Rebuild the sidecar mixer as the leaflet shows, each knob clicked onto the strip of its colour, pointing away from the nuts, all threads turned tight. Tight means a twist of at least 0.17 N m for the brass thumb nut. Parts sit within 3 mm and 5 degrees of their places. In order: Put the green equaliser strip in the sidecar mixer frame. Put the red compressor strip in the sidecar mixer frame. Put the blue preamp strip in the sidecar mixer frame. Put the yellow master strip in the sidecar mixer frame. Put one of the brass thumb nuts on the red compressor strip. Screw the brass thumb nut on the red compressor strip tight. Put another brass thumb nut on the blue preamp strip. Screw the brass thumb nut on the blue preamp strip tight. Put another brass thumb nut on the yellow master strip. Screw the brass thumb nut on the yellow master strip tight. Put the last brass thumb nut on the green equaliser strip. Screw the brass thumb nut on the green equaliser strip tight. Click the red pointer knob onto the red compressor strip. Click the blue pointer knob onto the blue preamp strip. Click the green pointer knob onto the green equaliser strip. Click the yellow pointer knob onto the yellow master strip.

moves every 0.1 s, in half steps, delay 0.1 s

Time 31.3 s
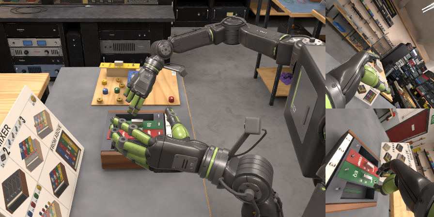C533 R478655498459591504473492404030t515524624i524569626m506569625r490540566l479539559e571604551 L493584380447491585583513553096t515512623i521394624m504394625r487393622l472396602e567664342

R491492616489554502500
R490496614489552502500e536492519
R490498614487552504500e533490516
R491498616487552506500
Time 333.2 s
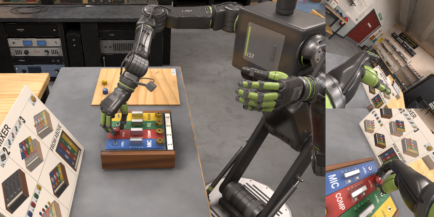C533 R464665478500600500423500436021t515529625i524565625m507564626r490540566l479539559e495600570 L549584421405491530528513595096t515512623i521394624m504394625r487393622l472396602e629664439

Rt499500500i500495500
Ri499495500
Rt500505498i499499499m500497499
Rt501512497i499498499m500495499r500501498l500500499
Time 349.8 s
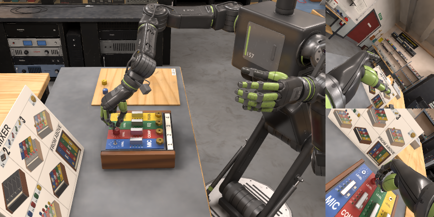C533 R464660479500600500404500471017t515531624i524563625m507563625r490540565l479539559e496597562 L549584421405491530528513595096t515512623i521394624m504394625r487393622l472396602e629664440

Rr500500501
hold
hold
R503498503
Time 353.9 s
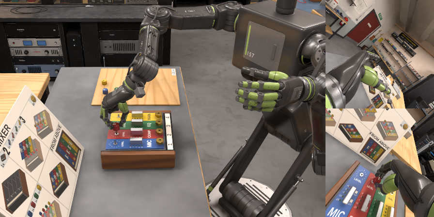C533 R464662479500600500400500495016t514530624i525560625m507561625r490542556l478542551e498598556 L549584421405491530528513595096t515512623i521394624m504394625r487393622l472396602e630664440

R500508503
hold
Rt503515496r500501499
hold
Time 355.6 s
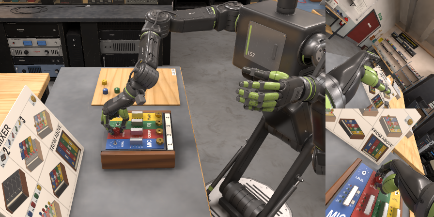C533 R464667479499600499400499493014t514530624i525558625m505559624r490543556l478542551e498601556 L550584421405491530528513595096t515512623i521394624m504394625r487393622l472396602e630664440

hold
R501512504t505530489i496487495m501489496
R501504504t504528490m501490496e499496499
R503500503t504526490i497488495e501492499
R503498503t504525491
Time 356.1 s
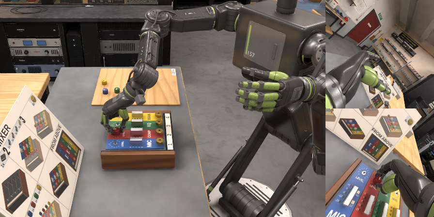C533 R463666479500600500400500493015t514529624i524558625m506559624r490543556l478542551e498600556 L549584421405491530528513595096t515512623i521394624m504394625r487393622l472396602e630664440

R503496503t504525492i498489496m499490496
R503494503t503524492
R503494503t502517495i498492498m500494498
Rt502516495
hold
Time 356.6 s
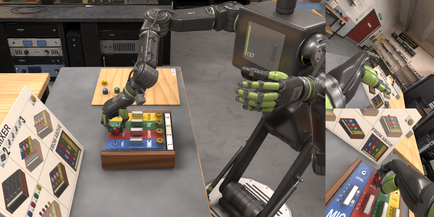C533 R464666479500600500400500493016t514529624i525560626m506560625r490543556l478542551e498599556 L549584421405491530528513595096t515512623i521394624m504394625r487393622l472396602e630664440

Rt502515496
hold
R501494501t502517494i497490496m499492496
R501492501t502520494i497489496m499491496
Rt502522493m500490496
hold
R501492504
hold
Rt501516495i498491497m499492496
Rt500506499i499497499m500497499
Rt500499500i500501500m500501500
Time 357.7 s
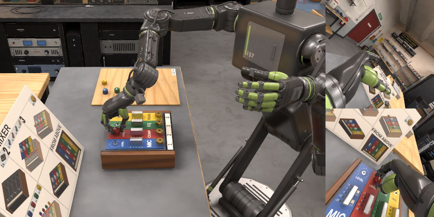C533 R464666479500600500400500493016t514529624i524560626m506560625r490543556l478542551e498599556 L549584421405491530528513595096t515512623i521394624m504394625r487393622l472396602e630664440

Rt500497500i500503500m501503500
Rt500496500i500505500m500505500
Rt501491499i500512499m500510500r500498504l501498502
R501500501t501495499i499509499r500499504l500499503
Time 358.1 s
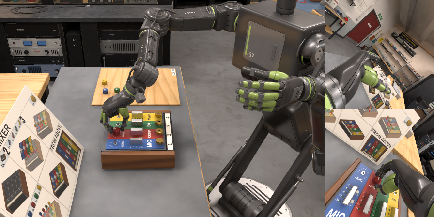C533 R464665479500600500400500493027t514524625i525566626m506566625r490542556l478541551e498599557 L549584421405491530528513595096t515512623i521394624m504394625r487393622l472396602e630664440

Rt501498500m500505500r500498507l500498506
hold
Rr500500504l500500503
R501496504t500501500i500499500r500500502l501500502
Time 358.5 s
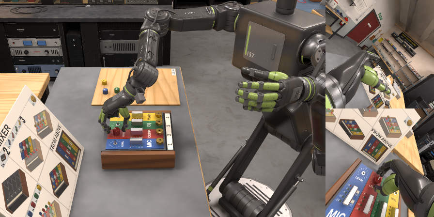C533 R464665479500600500400500493035t515522624i524572625m506571625r490540563l478539557e498599556 L549584421405491530528513595096t515512623i521394624m504394625r487393622l472396602e630664440

R501494504r500500502
R501488504
R499468511499496501500r500500502l500500501
R494448527499492501500t500499500i500501500m500501500
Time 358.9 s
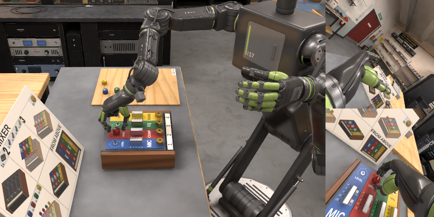C533 R464663479500600500400500492034t515522624i524571625m506571625r490541565l479539559e497599557 L549584421405491530528513595096t515512623i521394624m504394625r487393622l472396602e630664440

R487454563497480506500
R481472598495470507500e484478625
R476484616497464506500
R474488615497464506500
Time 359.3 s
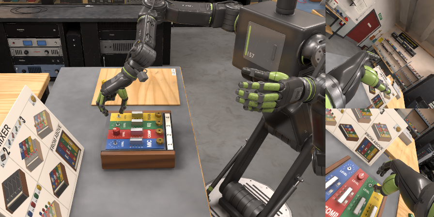C533 R459655498495600497404495472036t515521624i524572625m506572625r490541566l479539559e494593582 L549584421405491530528513595096t515512623i521394624m504394625r487393622l472396602e630664440

R476494613501464504500
R474496612503464503500e526506619
R475498609503464500500e535502611
R476498611503462500500e540506598
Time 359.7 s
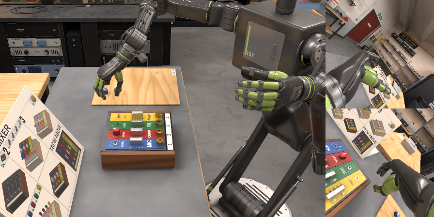C533 R454654519493600497414493450036t515521624i524572625m506572625r490541566l479539559e498594604 L549584422405491530528514595096t515512623i521394624m504394625r487393622l472396602e630664440

R474498612504462502500e545514592
R474498612504464502500e544512576
R476504611503464500500
R475506609504462499500
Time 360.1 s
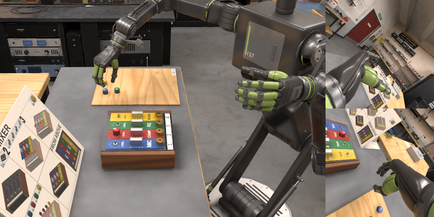C533 R448655544494600498431494428036t515521624i524572625m506572625r490541566l479539559e508596624 L549584422405491530528514595096t515512623i521394624m504394625r487393622l472396602e629664440

R472510609504462496500
R473520605503464494500
R480540591503468494500
R484558571503474494500
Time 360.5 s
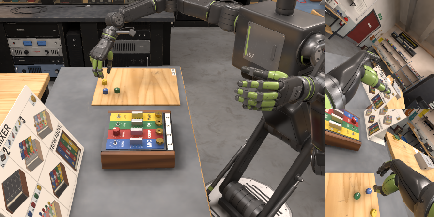C533 R442659568497600499452498412036t515521624i524572625m506572625r490541566l479539559e514600632 L549584422405491530528514595096t515512623i521394624m504394625r487393622l472396602e629664440

R492566539502486496500
R499560511
R503534500
hold
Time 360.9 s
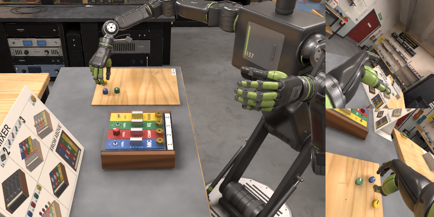C533 R440673575501600500460500408036t515521624i524572625m506572625r490541566l479539559e512604630 L549584422405491530528513595096t515512623i521394624m504394625r487393622l472396602e629664440

hold
hold
R503498500
hold
R503498497
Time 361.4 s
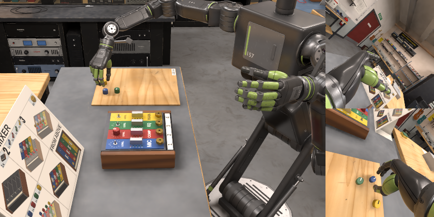C533 R440673575500600500460500408036t515521624i524572625m506572625r490541566l479539559e512604630 L549584422405491530528514595096t515512623i521394624m504394625r487393622l472396602e629664440

R504496496
hold
R504496499
hold
hold
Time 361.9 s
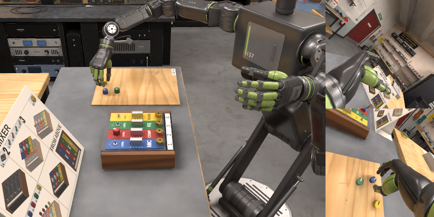C533 R440673575500600500460500408036t515521624i524572625m506572625r490541566l479539559e512604630 L549584422405491530528513595096t515512623i521394624m504394625r487393622l472396602e629664440

R502516493e492498491
R501534486t500505500i500496500m500495500
R502538487
R503534497t500505500i500496500m500495500
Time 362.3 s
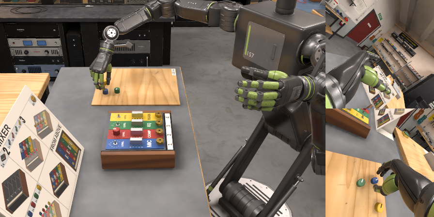C533 R440678573500600500460500408031t515523624i524570625m506570625r490541566l479539559e510604628 L549584422405491530528514595096t515512623i521394624m504394625r487393622l472396602e629664440

R503518500t500505500i500496500m500495500
Rt500504500i500496500m500495500
Rt500504500i500496500m500495500
Rt500504500i500496500m500495500
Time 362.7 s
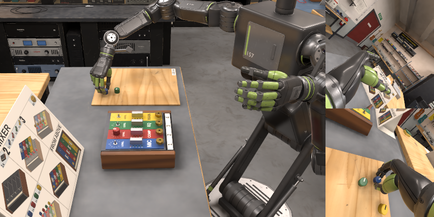C533 R440682573500600500460500408021t515529625i524565625m506564625r490541566l479539559e510606627 L549584422405491530528514595096t515512623i521394624m504394625r487393622l472396602e629664440

Rt500499500i500496501m500500499
Ri500496500m500501499
Rt500506499i500500499m500497499r500500499
Rt501513497i499499499m500494499r500500497l500500498
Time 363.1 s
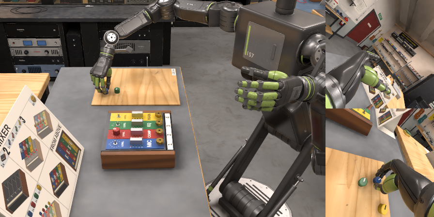C533 R440682573500600500460500408020t515527625i524561626m506563625r490541566l479539559e510606627 L549584422405491530528513595096t515512623i521394624m504394625r487393622l472396602e629664440

R503492500t501510498m500495499
R503464500t501509498i499497499m500495498r500500497l501500497
R503432497t500509497i500495498m499493497r500500497
R505406490500500503500t500510497r500500497l501501498
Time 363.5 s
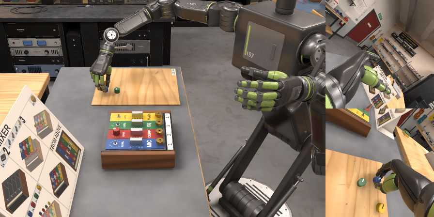C533 R440677573500600500460500408017t516530625i523563625m507562625r490541563l479539557e510605628 L549584422405491530528513595096t515512623i521394624m504394625r487393622l472396602e629664440

R508396482500500506500t500511497r500500497l500500498
R517418447498506513500i499496499m500494498r500500497l500500498
R527448411496512520500l500500498e507484505
R531468391493514522500t501513497i499495499m500493498r500501497l500501498e497482494
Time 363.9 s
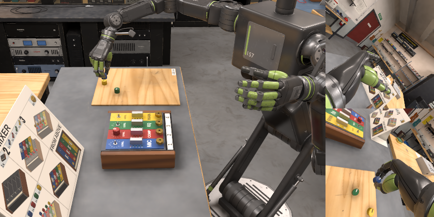C533 R442659565493600499457496410017t515531624i524562625m506562625r490540559l479540554e513601632 L549584422405491530528514595096t515512623i521394624m504394625r487393622l472396602e629664440

R531478388491514519500t501513496m500493497l500501498
R533486387489514512500t501514496i499494498m500492497l500501498
R530490387490514504500r499501499
R528494388492514500500l500501499
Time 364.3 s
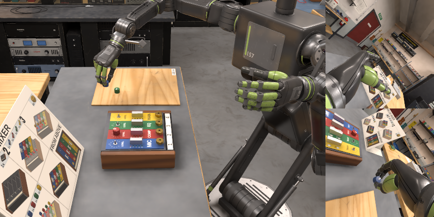C533 R448654537480598494448484416016t515531624i524562625m506562626r490542557l478541551e508597625 L549584422405491530528513595096t515512623i521394624m504394625r487393622l472396602e629664440

R528496388492516497500r499501499
R527496387492516497500r500501499
R528498388492514497500
R528498388492514497500e467498406
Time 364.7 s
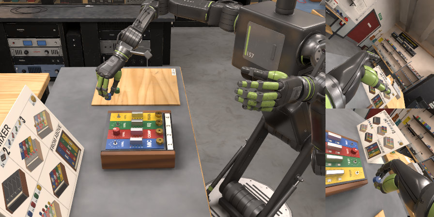C533 R453654515482598490440481422016t515531624i524562625m506562626r490543556l478542551e501597613 L549584422405491530528513595096t515512623i521394624m504394625r487393622l472396602e629664440

R526498388493516495500
R526498388499516493500
R526500388502514487500
R524502387507514483500m499491496
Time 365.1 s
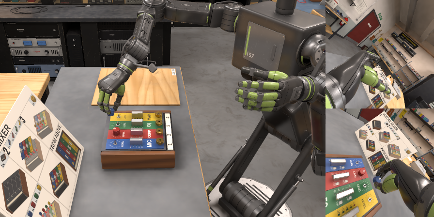C533 R460655486487599490430484431016t515531624i524562625m506562626r490543556l478542551e494597584 L549584421405491530528513595096t515512623i521394624m504394625r487393622l472396602e629664440

R523506391511514482500e508496363
R520510409514512485500e518500376
R515512433512508489500e522506405
R510508467506504495500
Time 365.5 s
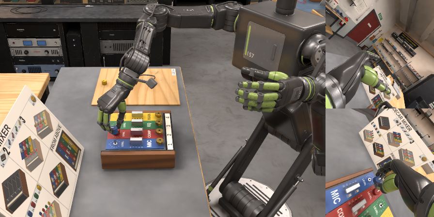C533 R464657467498600499423498436016t515531624i524562625m506561625r490543556l478542551e496597562 L549584421405491530528513595096t515512623i521394624m504394625r487393622l472396602e629664440

hold
hold
hold
hold
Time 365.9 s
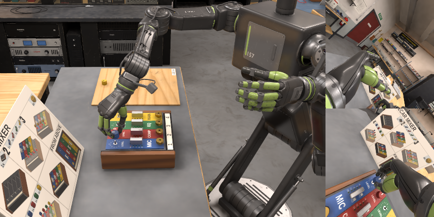C533 R465658465500600500422500437016t515531624i524562625m506561625r490543556l478542551e498597556 L549584421405491530528513595096t515512623i521394624m504394625r487393622l472396602e629664440

hold
hold
hold
hold
R500498506
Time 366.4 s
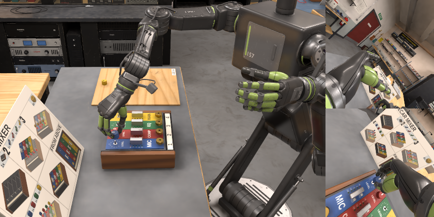C533 R465658465500600500422500437016t515531624i524562625m506561625r490543556l478542551e498597556 L549584421405491530528513595096t515512623i521394624m504394625r487393622l472396602e629664440

hold
Rt500514496
hold
hold
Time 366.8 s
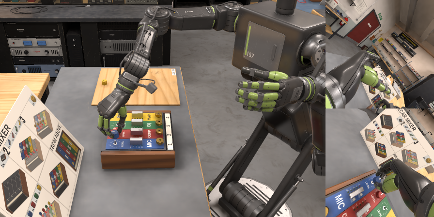C533 R465658465500600500422500437016t515531624i524562625m506561625r490543556l478542551e498597556 L549584421405491530528513595096t515512623i521394624m504394625r487393622l472396602e629664440

hold
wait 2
R500512506
R500526508500498500500
R501526507
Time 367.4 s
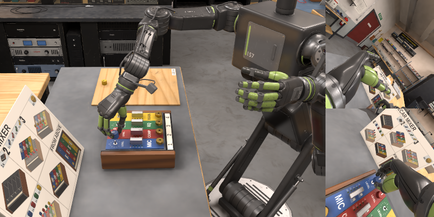C533 R464660465500600500422500437016t515531624i524562625m506561625r490543556l478542551e497599557 L549584421405491530528513595096t515512623i521394624m504394625r487393622l472396602e629664440

R501518504
hold
hold
hold
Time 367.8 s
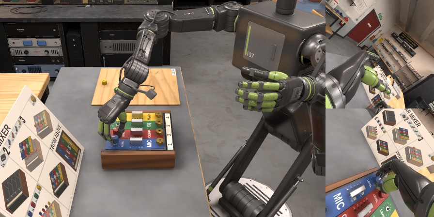C533 R464664466500600500423500436016t515531624i524562625m506561625r490543556l478542551e497601557 L549584421405491530528513595096t515512623i521394624m504394625r487393622l472396602e629664440

R501506501t500517495i499493498m500489495
R501516501500498500500t501526490i498488496m500485492
R500518503t502529488i498486496m500483492
R501518504t502530487
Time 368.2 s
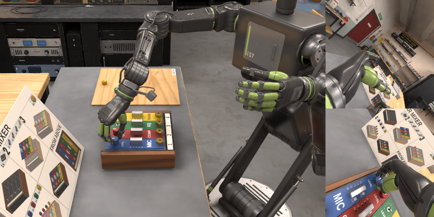C533 R464665466499600500423500436015t515531624i524562625m506561625r490543556l478542551e498602556 L549584421405491530528513595096t515512623i521394624m504394625r487393622l472396602e629664440

R501524504
R503530503t502530488
R503530503
Rt504531487i498488495m498485494
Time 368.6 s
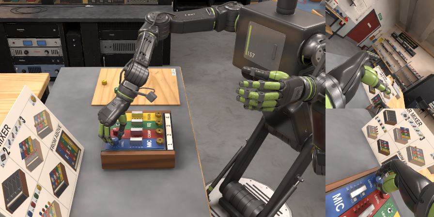C533 R464666466499600499423498436015t514530624i524560625m507561624r490543556l478542551e498603556 L550584422405491530528514595096t515512623i521394624m504394625r487393622l472396602e629664440

hold
hold
hold
hold
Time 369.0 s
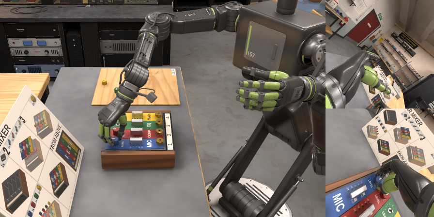C533 R464666466499600499423499436014t514531624i524560624m505560624r490543556l478542551e498603556 L550584422405490530528513595096t515512623i521394624m504394625r487393622l472396602e629664440

R503514506t504529489i497490497m500487495
R503504506t504527490m500488495
R501500504t503525491i498490497
R501496504t503524491m501488495
R501494504t503524492i499491497m501489496e500492500
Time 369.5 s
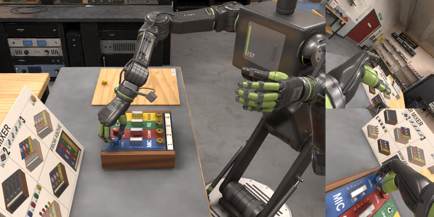C533 R464666466499600500424500436015t514531624i524561625m505561625r490543556l478542551e498602556 L549584421405491530528513595096t515512623i521394624m504394625r487393622l472396602e629664440

R503492503t502523492e500490497
R503492503
Rm499488495
Rt502522493
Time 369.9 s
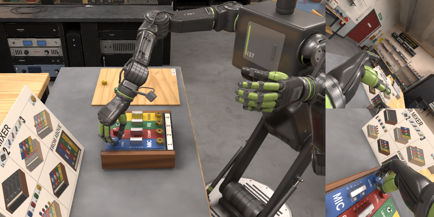C533 R464665466500600501423500436015t515531624i524561625m507561625r490543556l478542551e498601556 L549584421405491530528513595096t515512623i521394624m504394625r487393622l472396602e630664440

hold
Rt501516495i498493498m500491496
Rt500506498i499498499m500497499
Rt500499500i500501500m500501500
Rt500497500i500503500m500503500
Rt500495500i500505500m500505500
Rt500491500i500509500m500510500r500500503l500498504
